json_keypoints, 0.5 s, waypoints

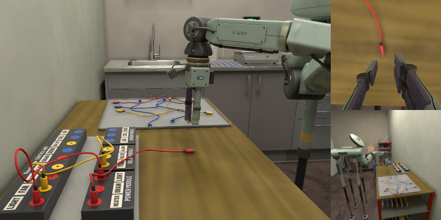R 608 89 112, 4 0 -100, 3 -100 0, 31. Base. Camera 768 894 357, -9 -96 -27, -100 9 0
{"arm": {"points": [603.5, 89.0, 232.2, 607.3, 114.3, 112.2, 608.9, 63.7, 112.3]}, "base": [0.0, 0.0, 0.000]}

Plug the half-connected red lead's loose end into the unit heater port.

{"arm": {"points": [639.7, 96.7, 168.2, 633.9, 117.5, 48.3, 636.0, 75.5, 48.2]}}
